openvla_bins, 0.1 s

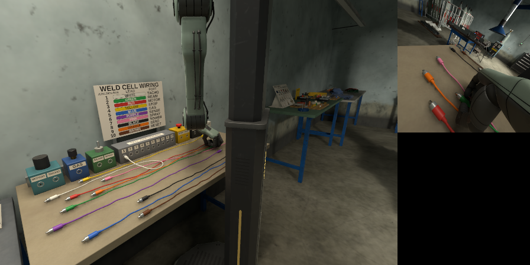R 90 93 1222, 10 90 42, 91 9 -41, 7, tips 22 40 129, 23 80 129, 8 52 90, -13 48 80. Base. Camera 458, -3 -95 -30

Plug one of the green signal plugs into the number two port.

128 128 128 128 128 128 11 129 134 126 129 123 126 129 128 126 128 128 126 128 128 128
